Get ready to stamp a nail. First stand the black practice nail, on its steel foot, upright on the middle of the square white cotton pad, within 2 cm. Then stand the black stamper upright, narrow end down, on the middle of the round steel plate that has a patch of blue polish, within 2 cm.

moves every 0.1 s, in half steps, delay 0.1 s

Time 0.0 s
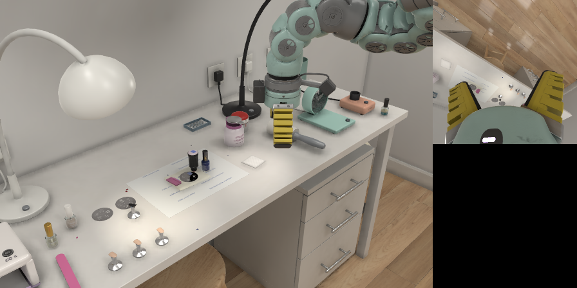C530 R530604440501600499495500400087e570550439

hold
R500502500
R500510500e500510500
R500518500e500520500
R502528501e500528500
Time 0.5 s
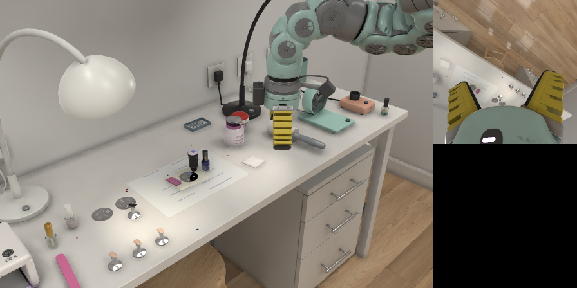C530 R530605440501600500495500400087e570551439

R500536500e500534500
R500544500e500540500
R500550500e500544500
R500548500e500542500
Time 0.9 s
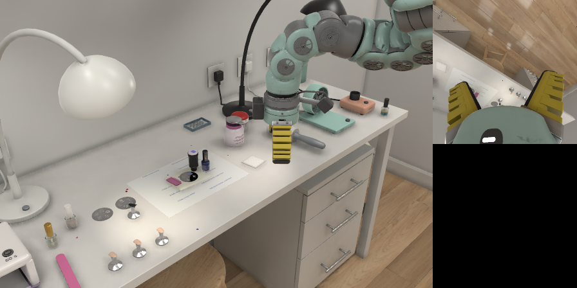C530 R530614440501600500495500400087e570559439

R500538500e500538500
R500534500e500536500
R500536500e500536500
R500536500e500536500
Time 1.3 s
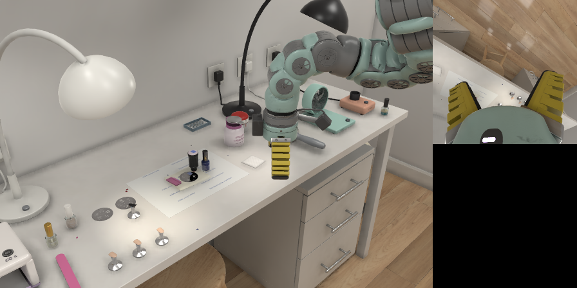C530 R530623440501600500495500400087e570567439

R500534500e500536500
R500538500e500538500
R500540500e500538500
R500536500e500536500
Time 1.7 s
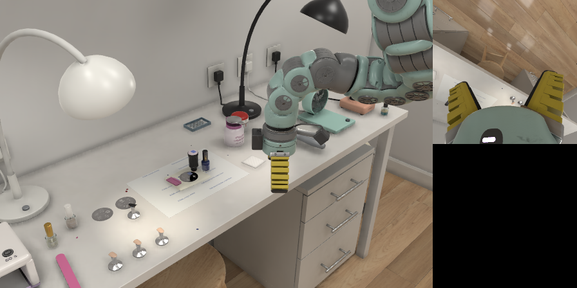C530 R530631440501600500495500400087e570576439

R500534500e500536500
R500536500e500538500
R501540498e500540500
R500540500e500540500
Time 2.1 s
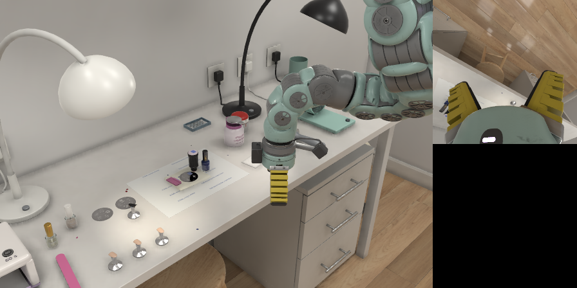C530 R530638440501600500495500400087e570584439

R500540500e500540500
R500538500e500540500
R500542500e500542500
R500542500e500542500
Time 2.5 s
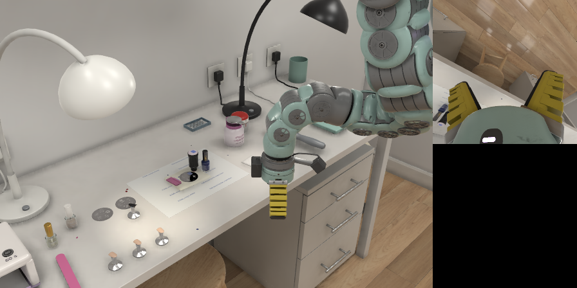C530 R530648440501600500495500400087e570593439

R500540500e500540500
R500538500e500540500
R500542500e500542500
R500542500e500542500
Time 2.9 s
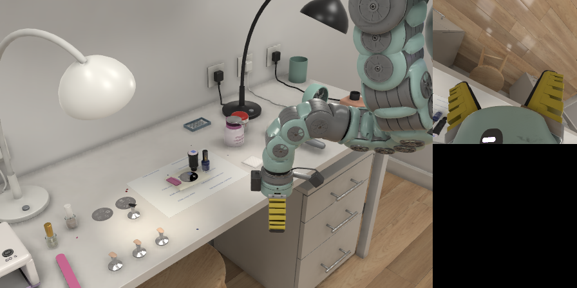C530 R530657440501600500495500400087e570602439

R500542500e500540500
R500538500e500538500
R500530500e501536498
R500522500e501532498
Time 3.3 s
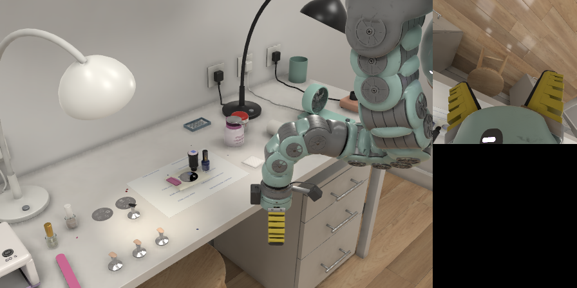C530 R530666440501600500495500400087e570611439

R500514500e500520500
hold
hold
R500500500
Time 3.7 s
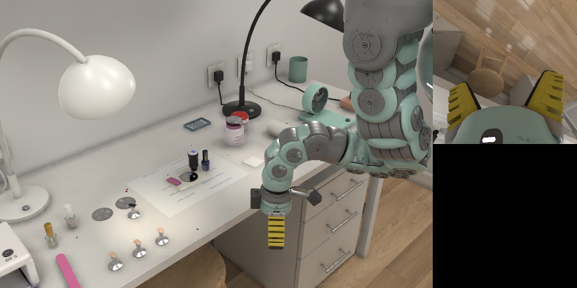C530 R530668440501600499495499400087e570615439

hold
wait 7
R472492508499502504500e478492523
R442480520500504506500e454482547
R418470529500506508500e436474558
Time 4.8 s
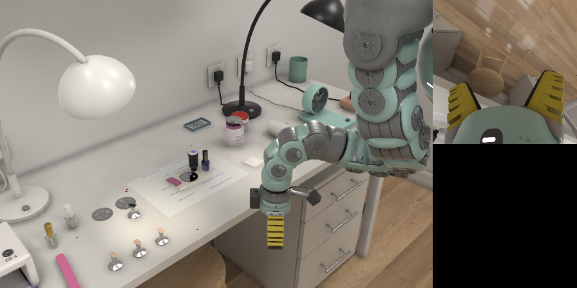C530 R529668440501600499495499400087e568614441

R409468531499508510460e429468556
R403464529498508512460e424472544
R403462531498508512460e424470535
R403462529499508510500e423472525
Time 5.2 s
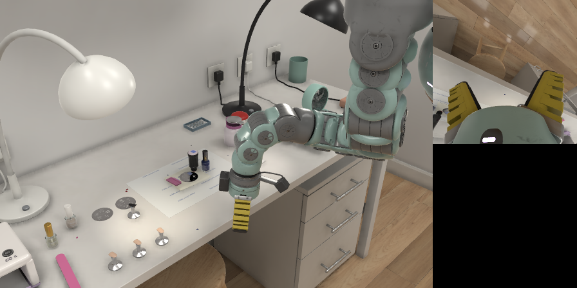C530 R509661448493600499489498401086e552608452

R403462529499508510460
R405460530499508510463
R405458530501508509500
R405456530502508507500
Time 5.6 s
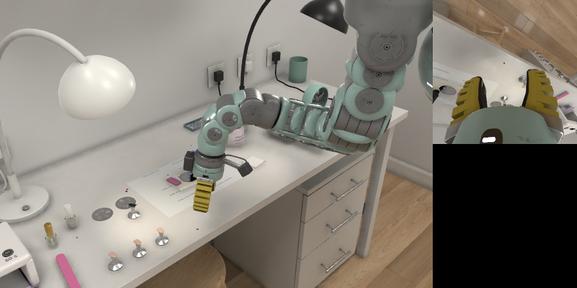C530 R487652454486599498483495402059e535603456

R406454526502508507500
R409450525503510505500
R412446521503510503500
R422446516504508501500
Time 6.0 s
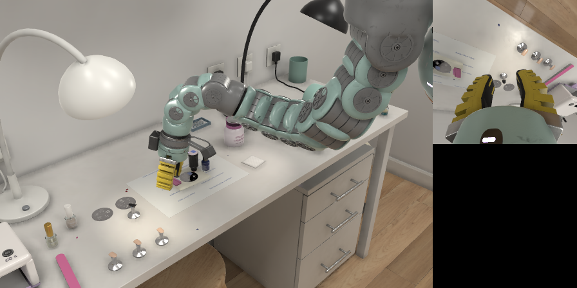C530 R467642460481598499476495403039e515596453

R433448509506508500500
R442452505507508498500
R449456501507508496500
R462464501508506494500
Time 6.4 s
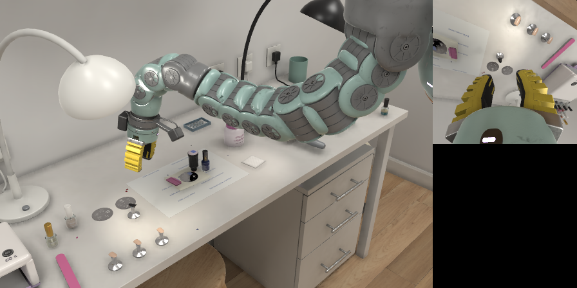C530 R451631462481598502470497405039e497583444

R481480500
hold
hold
hold
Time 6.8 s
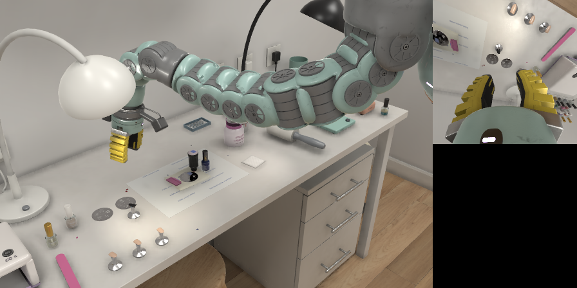C530 R445626462484599506468500405039e490575440

hold
hold
R500506500
R500518500e502518501
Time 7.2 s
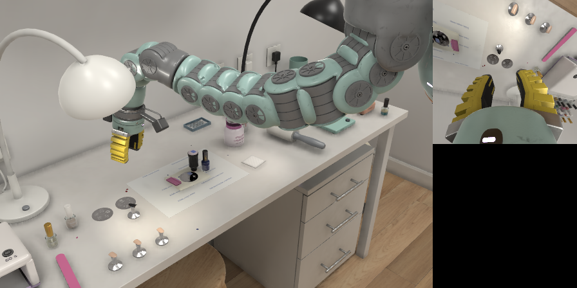C530 R446626462484599506468501405039e490576440

R502532501e502534501
R502544501e502544499
R500552500e501548498
R498552499e500550500
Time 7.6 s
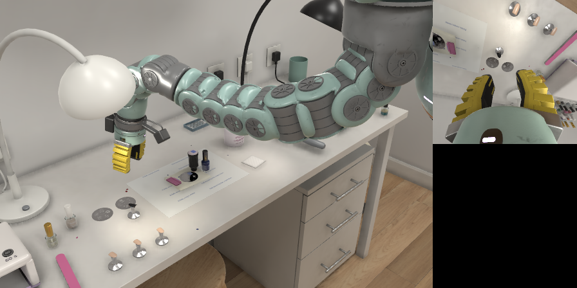C530 R446634462484599506468501405039e490582440

R500548500e502548501
R499542502e502544501
R500544500e501544498
R500544500e501544498
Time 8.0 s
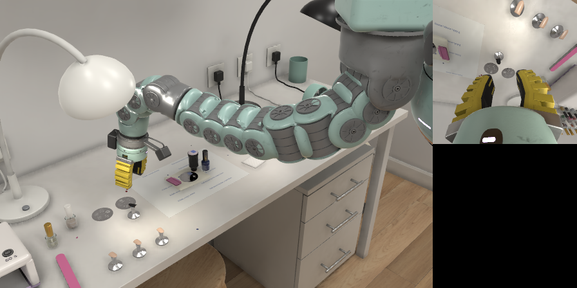C530 R446645462484599506468501405039e490592440

R501546498e502546499
R500546500e502546501
R500542500e502544501
R499534502e500540500
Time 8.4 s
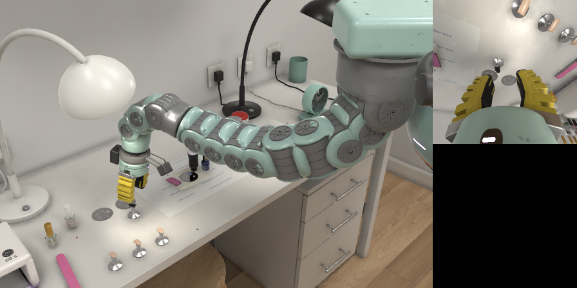C530 R446655462484599506468501405039e490602440

R500524500e500530500
R500512500
hold
hold
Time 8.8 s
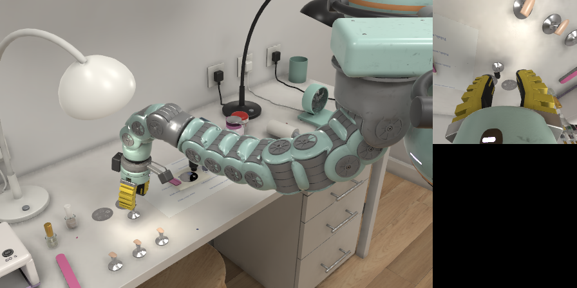C530 R446659462484599506468501405039e490609440

hold
hold
R496512520500502500500
R491526537502506501500
R488542532501506502500
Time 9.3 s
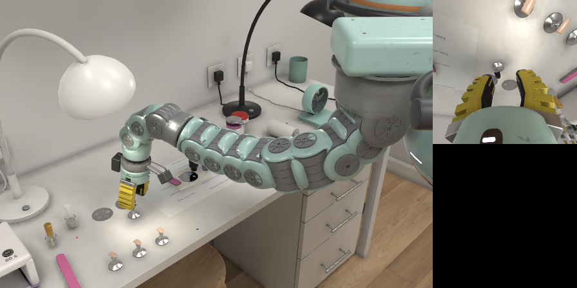C530 R446660463484599506468501405039e489608441

R488554519
R493548510
R494530506
R495516503
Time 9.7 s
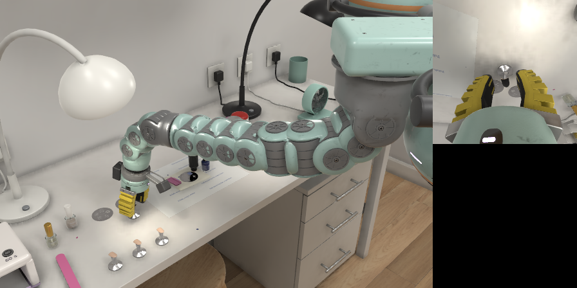C530 R443671468484598507465501406039e486607445

hold
R500500500
R500500500500500500460
hold
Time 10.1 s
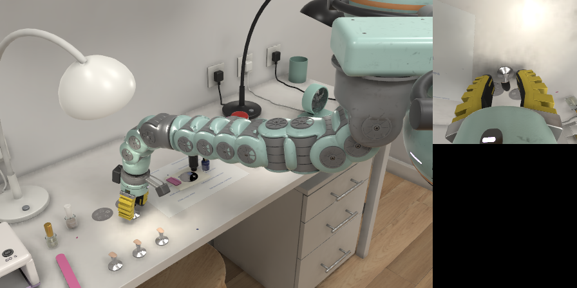C530 R443673469484598507465501407039e486608446

hold
R500500500
hold
hold
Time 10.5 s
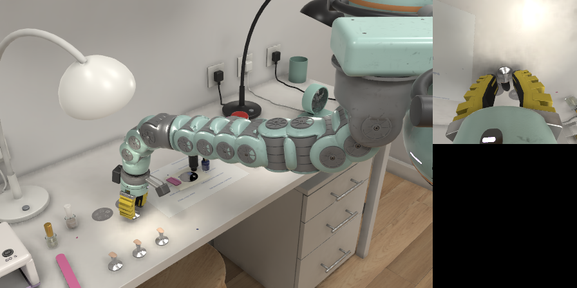C530 R443673469484598507465501406023e486607446

hold
hold
hold
hold
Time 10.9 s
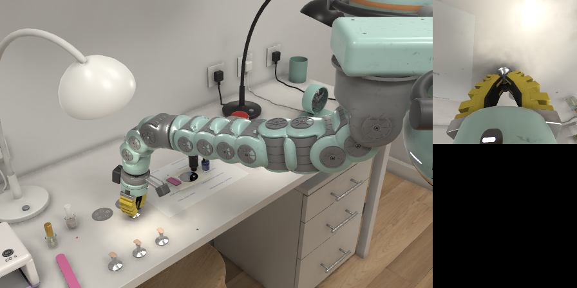C530 R443673469484598507465501406003e486608446

hold
hold
R500474500
R502446501
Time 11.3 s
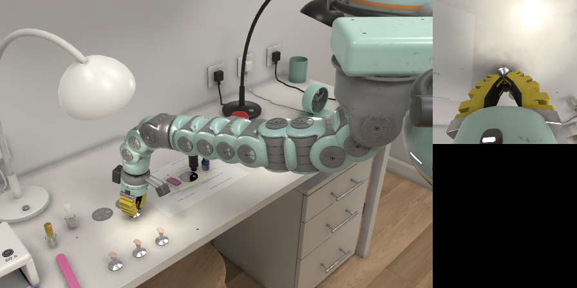C530 R443672469484598507465501406003e486608446

R513424506499498498500e502454488
R528416519499494496500e511454497
R550430536500492494500e524466509
R568454550498492493500e534482525
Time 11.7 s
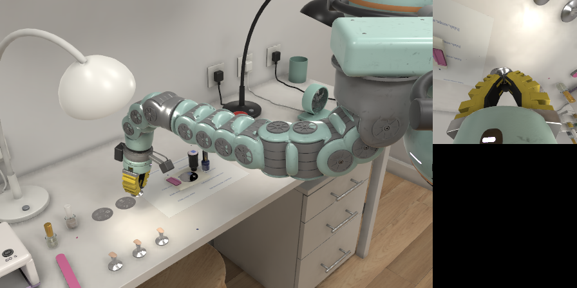C530 R446658471484598507466501406002e487599444

R580480560498492493500
R583494565498490493500
R583498565498492493500
R583500565499492496500
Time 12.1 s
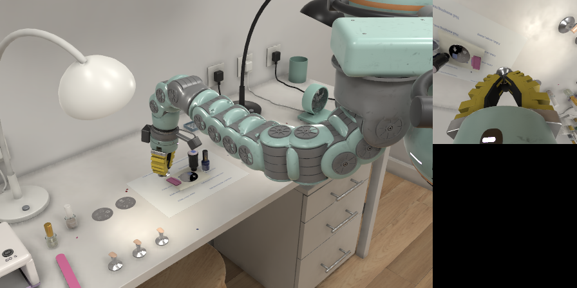C530 R464651485489599505473502404002e496598451

R583502563499492496500
R583502563497492495500
R583500565499492496500
R582498567499492496500
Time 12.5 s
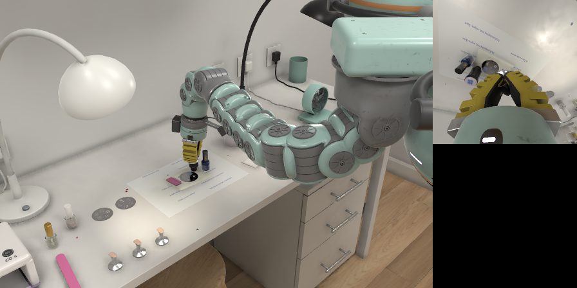C530 R482651499492600503479501402000e506599461

R582498567499492496500
R582498567499492496500e540492554
R583500565499492496500e532474552
R581500564499492496500e534462554
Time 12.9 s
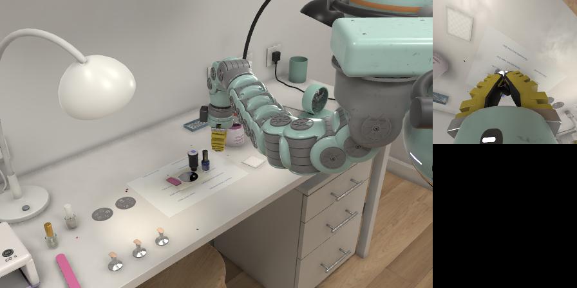C530 R501651514495600501485501401000e515599473

R581502564502492494500e539468556
R581506562502492494500
R574532558502492494500
R559558545499492496500
